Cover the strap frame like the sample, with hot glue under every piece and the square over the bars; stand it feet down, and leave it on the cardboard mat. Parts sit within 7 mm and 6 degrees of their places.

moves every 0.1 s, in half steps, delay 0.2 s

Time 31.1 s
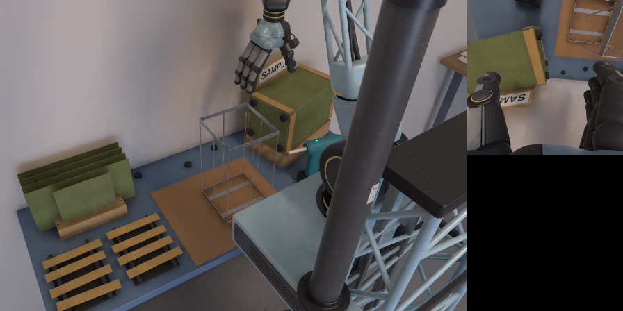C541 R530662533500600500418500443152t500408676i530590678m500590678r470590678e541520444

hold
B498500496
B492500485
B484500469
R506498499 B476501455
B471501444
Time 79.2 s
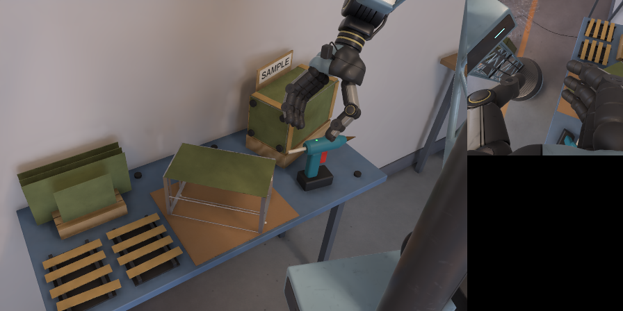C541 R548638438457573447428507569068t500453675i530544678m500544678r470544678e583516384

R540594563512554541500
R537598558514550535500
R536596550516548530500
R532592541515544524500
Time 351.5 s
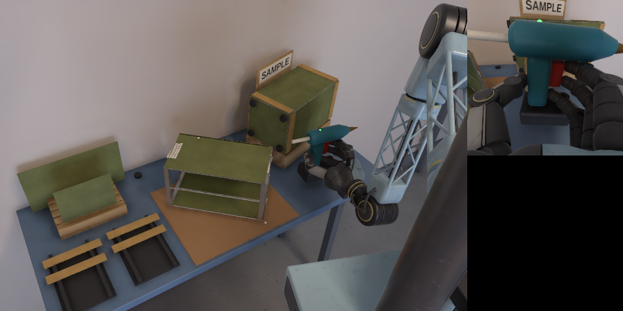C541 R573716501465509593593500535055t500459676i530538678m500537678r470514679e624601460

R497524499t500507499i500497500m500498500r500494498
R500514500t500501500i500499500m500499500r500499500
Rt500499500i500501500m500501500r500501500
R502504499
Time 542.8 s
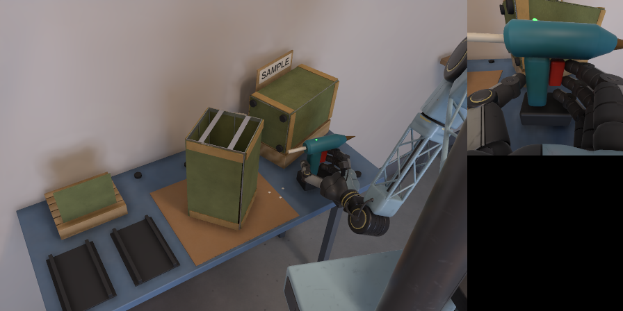C541 R573723501466509594594500534061t500455676i530539678m500539678r470525678e639611457

Rr500495500
Rr500495500
Rr500495500
Rr500495500
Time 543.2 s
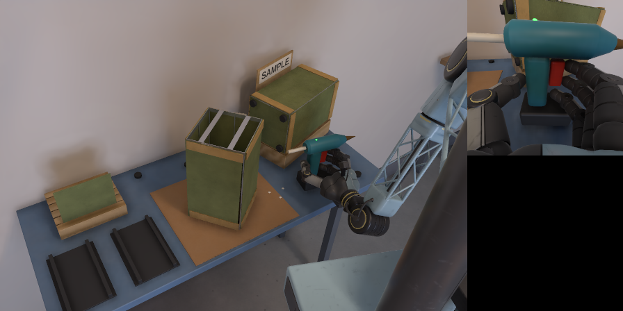C541 R573723501466509594594500534061t500455676i530539678m500539678r470519678e639611457

Rr500495500
Rr500495500
Rt500501500i500499500m500499500r500499500
Rt500505499i500497499m500497499r500498498
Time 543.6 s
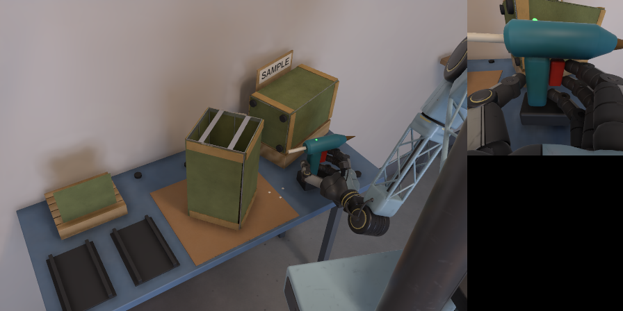C541 R573723501466509594594500534060t500456676i530538678m500538678r470514678e639611457

Rt500509499i500495499m500495499r500496498
Rt500510498i500495499m500495499r500495497
hold
Rt500510498i500495499m500494499r500493498
hold
Rt500509499
R500494500
R500480500
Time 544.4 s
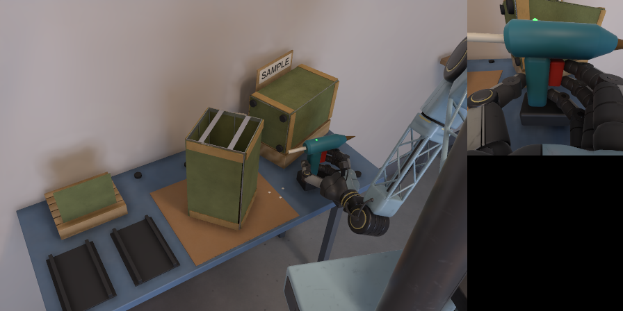C541 R573723501466509594594500534057t500457675i530537677m500537678r470514678e639611457

R502466499503492501500e495458494
R504460500505470502500e491438489
R506460499505450502500e498430481
R509460496499440503500e501422473
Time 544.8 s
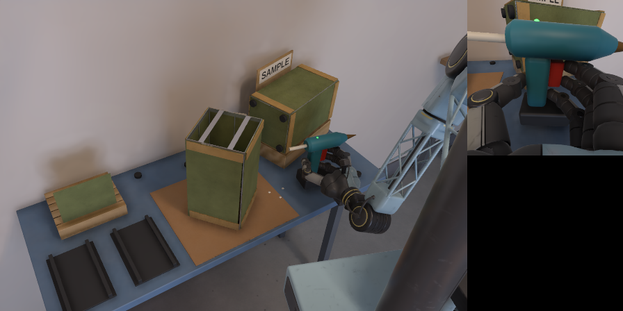C541 R573718501462508592592500539056t500457676i530537677m500536678r470513678e637603456

R508458488490440502500
R503448481481442502500
R497436475472446502500
R488420468463454501500e488388444
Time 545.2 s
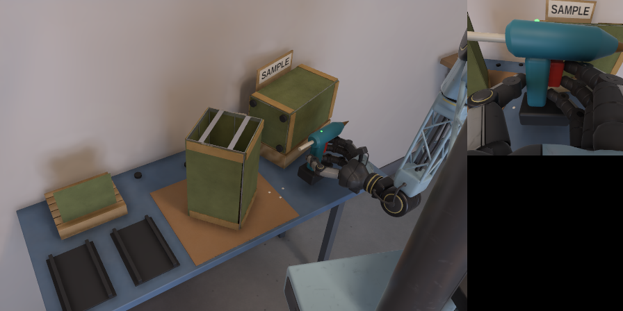C541 R574710499427509568568504573056t500457676i530537677m500536678r470513678e637586450

R479408463459460501500e483386438
R472396462455466503500e471392436
R461388463451470504500e454396437
R450382461450474507500e441404441
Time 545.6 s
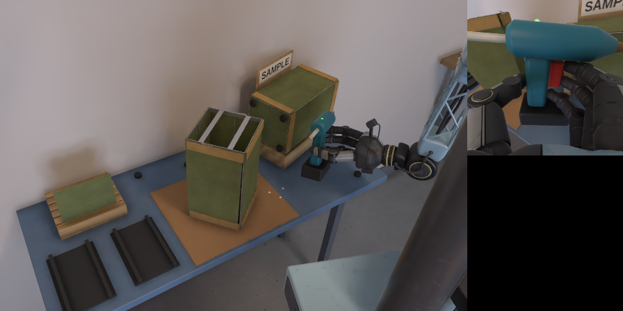C541 R571696493411521540545524586056t500457676i530537677m500536678r470513678e634568441

R441382463450478507500
R431384468450482507500
R423386471451484509500
R417390472452488511500
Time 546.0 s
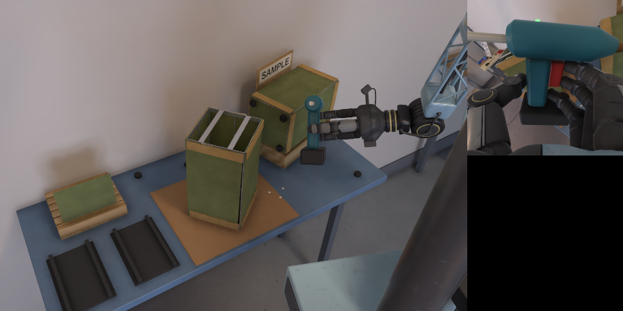C541 R561672484405527514528555578055t500458676i530537677m500536678r470514678e622547428

R411398477452490511500
R401406481452492511500
R395416486453492512500
R388428489453496512500
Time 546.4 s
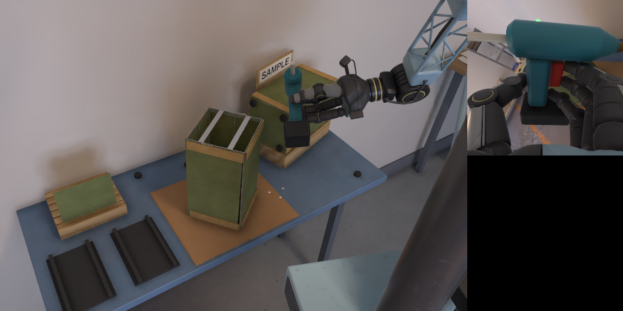C541 R543649477403524496518581555055t500458676i530537677m500536678r470515679e610535418

R380444497451498513500
R380460502454500514500
R384480506457502513500
R403500509463506510500e464526536
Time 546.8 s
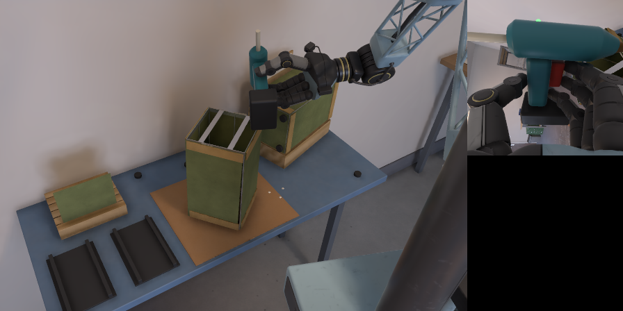C541 R515633475402511485508598519055t500459676i530537677m500537678r470515679e599534418

R429516508470508507500i500495500r500491497
R459520507479508503500
R486510504
R500502500498502501500
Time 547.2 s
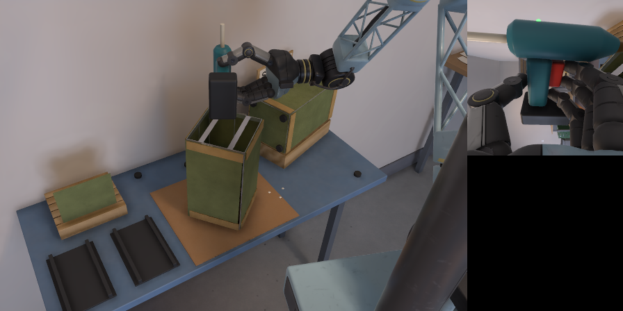C541 R497633476401502486502600496054t500459676i530537677m500537678r470515679e594538423

hold
hold
hold
R505504502t500510498i500493499m500494499r500489496
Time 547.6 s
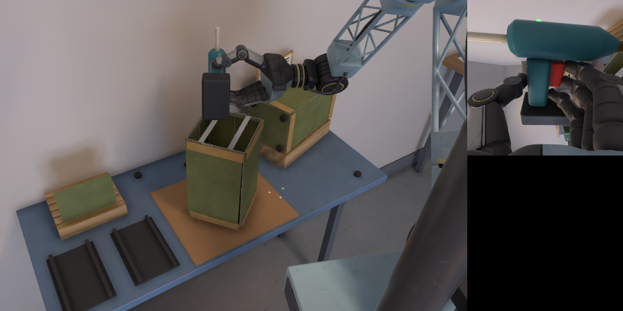C541 R495634477401501488502600491055t500459676i530537678m500537678r470515679e593539425

R505512502t500519495i500489498m500489498r500485494
R495510485t500525493i500486497m500486497r500482492
R484502464i500486497r500481492
R475496450t500524493i500486497m500487497r500477491
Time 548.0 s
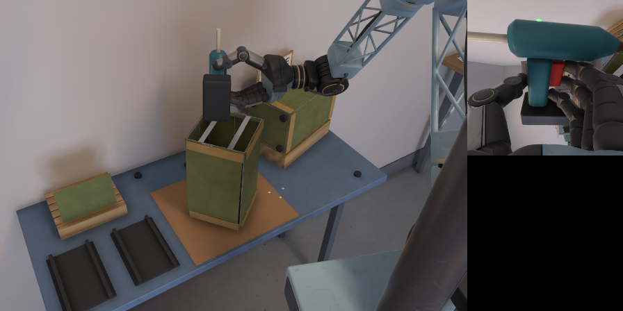C541 R496636477401501488502600492051t500461675i530536678m500535678r470515679e593540426

R475496450r500475490
R477498453
R480498456
R488496473
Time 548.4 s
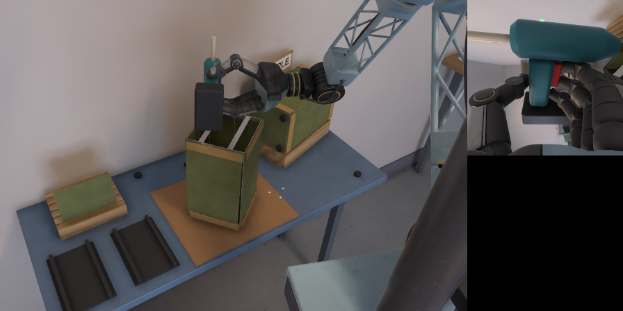C541 R491636468401501488502600492046t500463675i530533677m500532677r470517679e592538423

R496496491
hold
hold
R501496497t500521494i500490498m500491498r500481492
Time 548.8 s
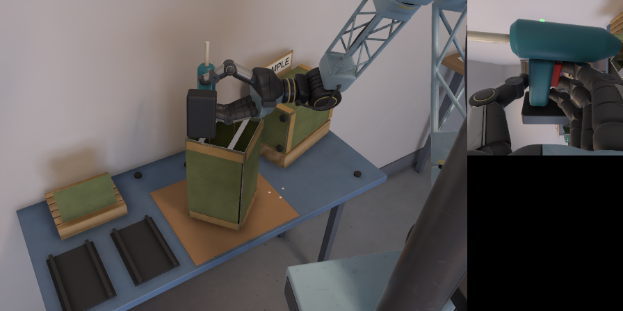C541 R488636462401501488502600492046t500463675i530533677m500532677r470516679e590536421

R505492496t500516496i500493499m500494499r500483494
R525482491498496501500t500512497i500495499m500496499r500485494
R550474484498494501500t500510498i500495499m500496499r500486495
R573480476500492500500t500508499i500495499m500496499r500486495
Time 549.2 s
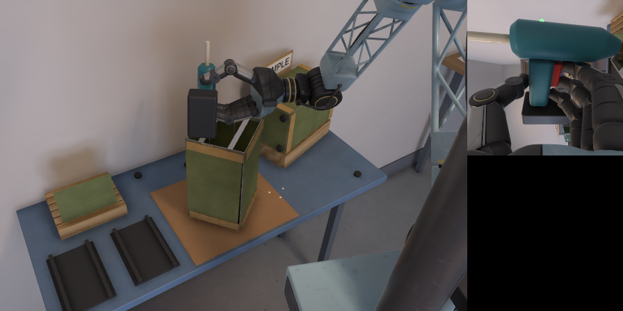C541 R490635461401501487502600491048t500462675i530534678m500533678r470517679e591535420

R580492473500492500500t500507499r500487496
R574508475498492501500t500507499i500495499m500495499
R561518479499492503500t500507499m500495499
R534514489t500507499
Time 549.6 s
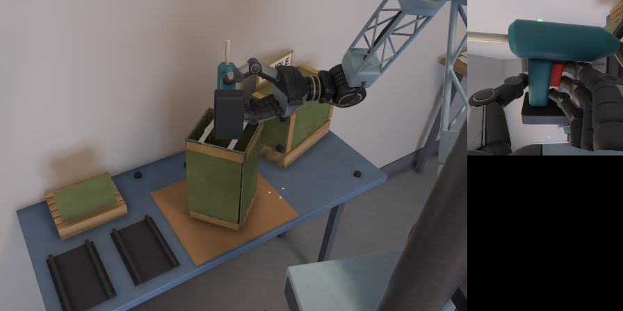C541 R504633457402501483502600491051t500461676i530536678m500535678r470516679e596532416

R512504497m500495499r500488495
R499500498500498500500t500507499i500495499
hold
Rt500510498i500493499m500494499r500486495
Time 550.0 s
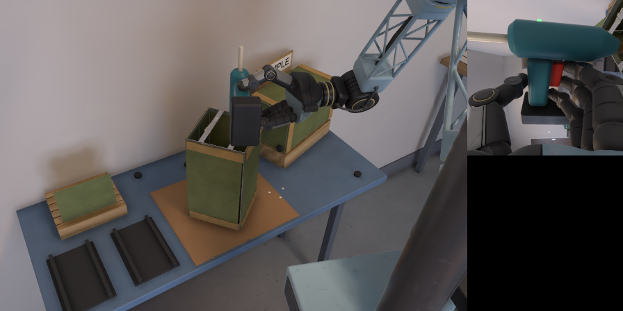C541 R510635454402500480502600491053t500460676i530536678m500535678r470515679e600533417

R502500499t500519496i500489498m500490498r500482493
R501502502t500526493i500485497m500485497r500478491
R505502520t500526492r500478490
R508500542m500488497r500476489
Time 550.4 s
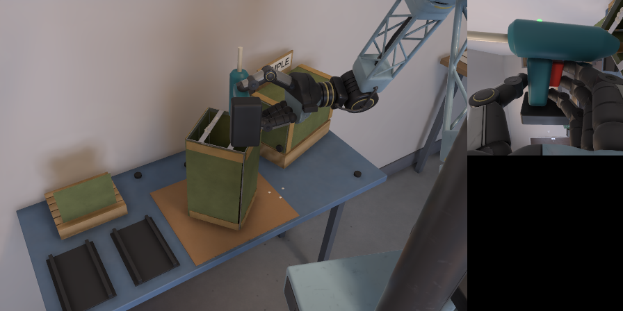C541 R510636455402500479502600492049t500461676i530534678m500533678r470515679e600534418

R510498552
R510496552r500474488
R510496551
R508498547
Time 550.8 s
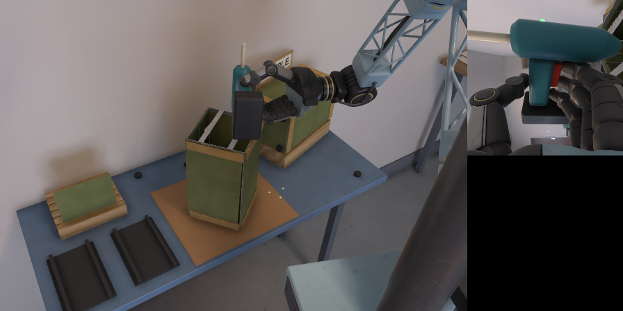C541 R512636463402500479502600492045t500463675i530533678m500531678r470516680e600536421

R504500529e494508511
R502498510
hold
hold
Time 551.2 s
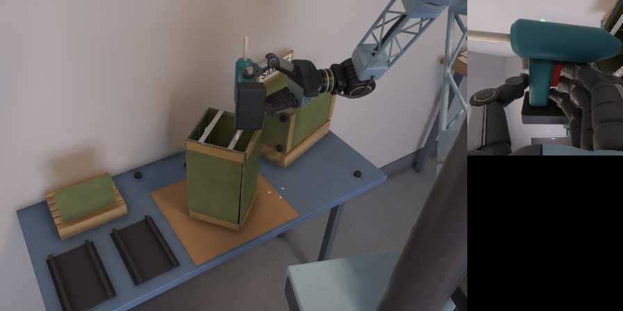C541 R513636472402500479502600492045t500463675i530533678m500531678r470516680e601539425

R502496499t500521494i500490497m500492497r500480491
R499492498t500516496i500493498m500494498r500482492
R499478498t500513497i500494499m500496499r500483493
R505468502502502499500t500511498i500495499m500496499r500484494
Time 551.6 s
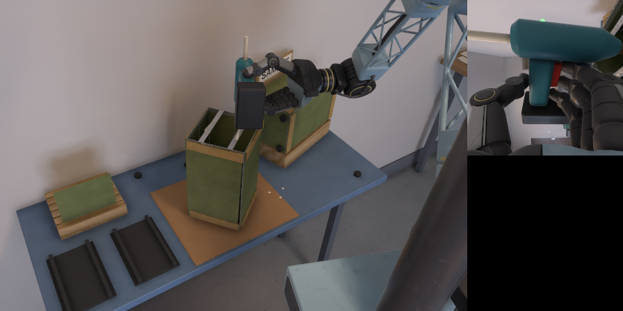C541 R513636471402500479502600492046t500463675i530533677m500532678r470517680e600539425

R527466516514508496500t500509498
R553478531527514492500t500509498i500494499m500495499r500485494
R579512539536518492500t500508498r500484494
R596550542543520494500i500494499m500495499
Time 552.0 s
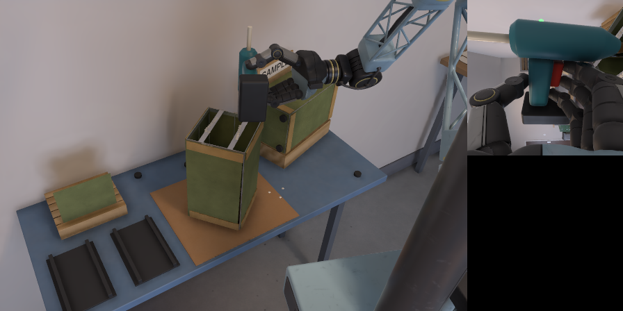C541 R519630475401505485505600502050t500461676i530535678m500535678r470516679e602534417

R604586545547524492500
R605608543549526491500t500509499i500494499
R600618536551526490500m500495499
R593624535550528489500
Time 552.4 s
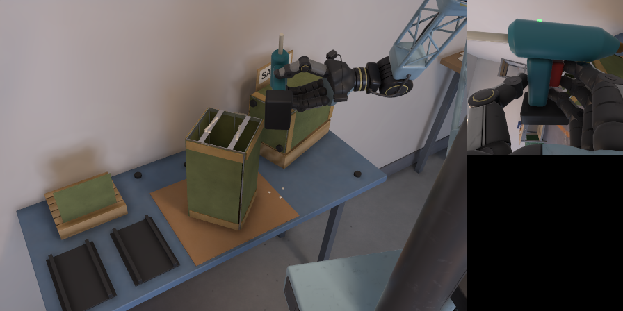C541 R538644484401512503512595530052t500460676i530536678m500535678r470515679e609536419

R584622530547530488500i500495499e553568553
R575618525546530486500m500496499
R565614523545530482500
R559610519544532480500e519580557
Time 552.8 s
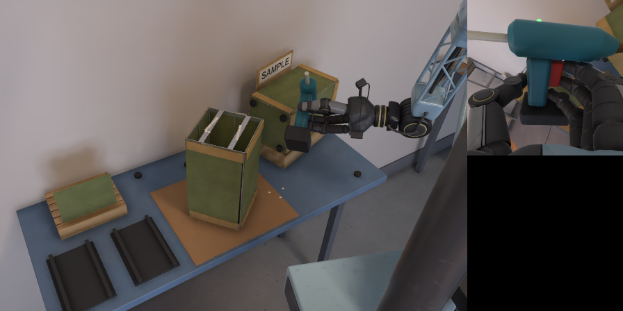C541 R559674493406514531531573561053t500459676i530536678m500535678r470514679e624554434

R552604518543536478500e486582566
R539598518542540477500e490588561
R532590516540544473500e505590550
R524576513537548470500e500588544
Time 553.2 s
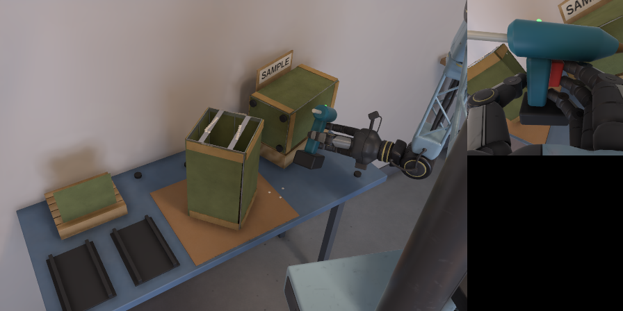C541 R571697498420513558557544569054t500459676i530536678m500535678r470514679e627573447

R511564510534550469500e491588544
R494552505529552467500e507586534
R481540502521552469500r500489495e534588522
R482532499512538477500e548584509
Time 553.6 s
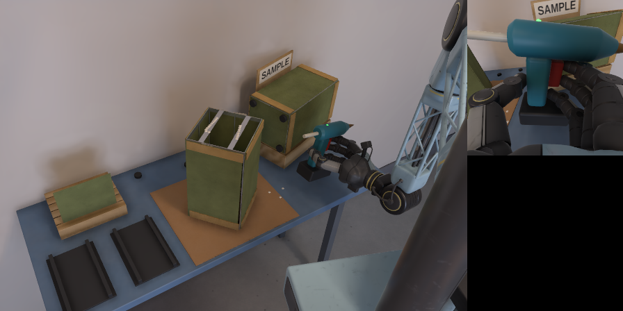C541 R575712501449510585586512550054t500458676i530536678m500535678r470513679e628592456

R491534500e533568505
R498532501e515548504
R498526501503500501500t500510498r500491496
R499516498t500505500i500498500m500498500r500496499
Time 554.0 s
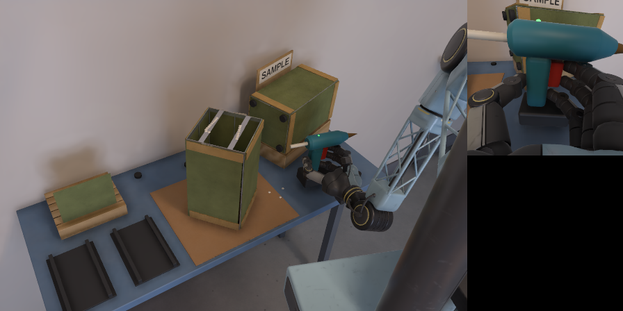C541 R573720501465509593594500535054t500458676i530536678m500535678r470513678e635606458

R500510500500500500500t500499500i500501500m500501500r500501500
hold
Ri500501500r500501500
Rt500501500i500501500m500500499r500501500
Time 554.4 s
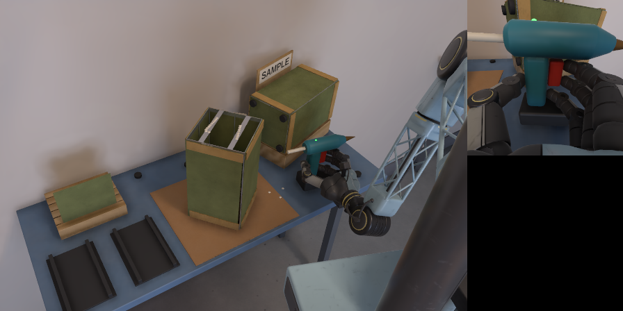C541 R573723501465508593594500535059t500455677i530537678m500537678r470513678e635610458

Rt500499500i500502500m500501500r500502500
Rt500496500i500506500m500505500r500507500
Rt500492499i500508500m500510500r500513500
R502502499t500490499i500509500m500510500r500517500
R504504498t500494499i500505500m500506500r500517500
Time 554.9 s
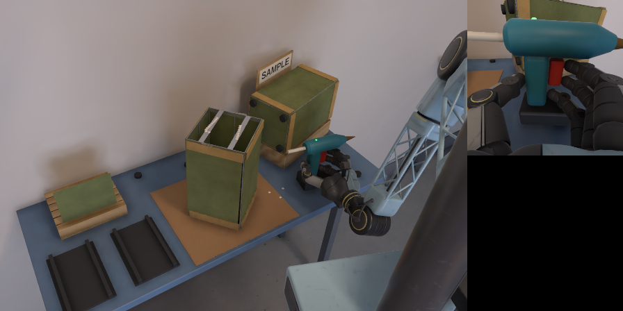C541 R573723501465509593594500535067t500452677i530542678m500542678r470520678e635610458

R505504496t500499500i500502500m500501500r500515500
R506502489t500502500r500513500
R509500472t500503500i500499500r500511500
R515500451t500503500
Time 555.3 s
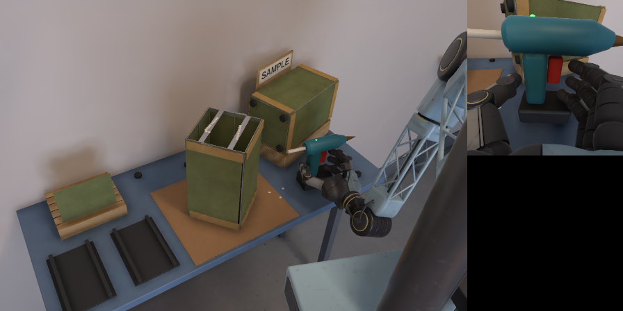C541 R574724500465509593594500535077t500447676i530547678m500547678r470539679e635611458

R524496432t500503500
R527490418500498500500t500501500m500499500r500498500
R515472436496486500500t500504500i500496500m500495500r500494500e538470476
R499454468491472500500t500507500i500492500m500492500r500490500e523418468
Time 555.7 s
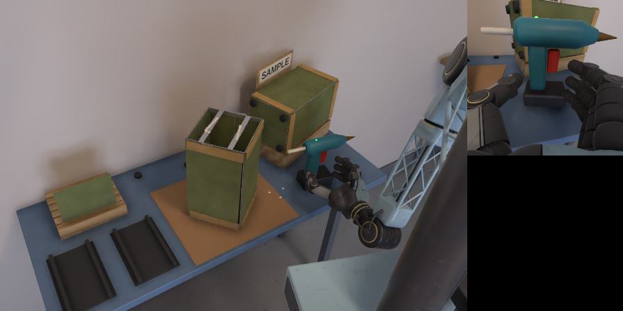C541 R579723486465509593594500535074t500449676i530547678m500547678r470545679e639612457

R492442486489464500500t500510500i500489500m500490500r500489500
R480436489487464501500t500512500i500488500m500489500r500488500
R470428492486466502500t500512500i500488500m500488500r500488500
R465426491486466502500t500512500i500488500m500488500r500488500
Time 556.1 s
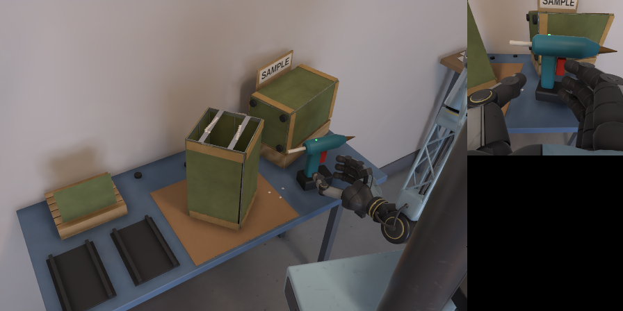C541 R577712481445516582583504555056t500458676i530536678m500537678r470533679e641591450

R461426491486466502500t500512500i500488500m500488500r500488500
R457424493486468502500t500512500i500488500m500488500r500493500
R453422493486470502500t500513500i500494500m500495500r500494500
R448420493486470502500t500506500i500494500m500495500
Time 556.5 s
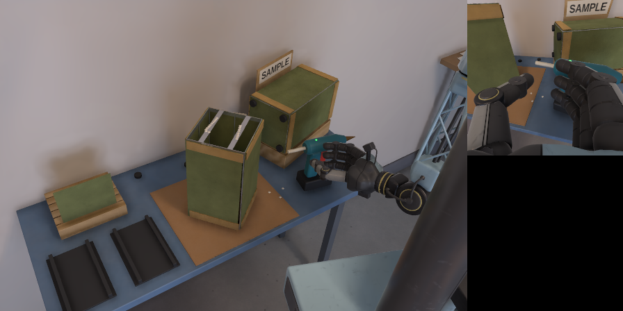C541 R568696478427522565568512572029t500471676i530522679m500523678r470520679e632566440

R442418493485468500500t500506500m500496500
R434414495484466498500t500502499i500498499m500498499r500498499
R424412493482464499500t500505498i500497499m500497499r500497499
R409406493481458497500t500502500i500499500m500499500r500500499
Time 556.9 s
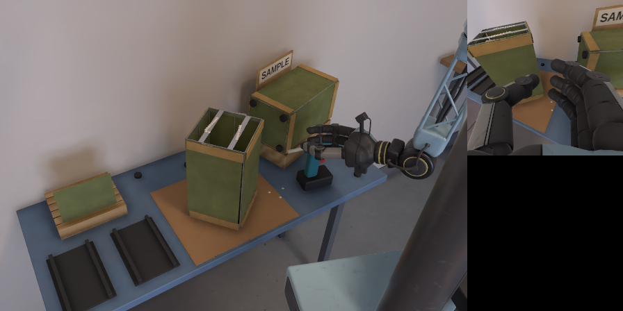C541 R555678476415528543550521584016t500479676i530517678m500518678r470517679e620545426

R391398492480454494500t500502500i500499500m500499500r500499500
R371398490481450487500t500505498i500497499m500498499r500498499
R356406488482448480500t500500501i500501500m500500501r500501500
R356426488487452475500m500500501
